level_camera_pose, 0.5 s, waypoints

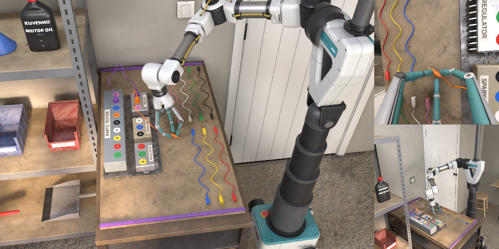R -39 1198 1178, 24 96 -12, -87 27 41, 21, tips 0 -17 199, 14 8 200, -15 9 199. Base. Camera 1229, 1 70 72, 100 -2 0
R490800545524596488413527541021t500500500i500500500m500500500 B500500500

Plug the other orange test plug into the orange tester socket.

R492801544538590481419543539018t500499500i496498499m503498500
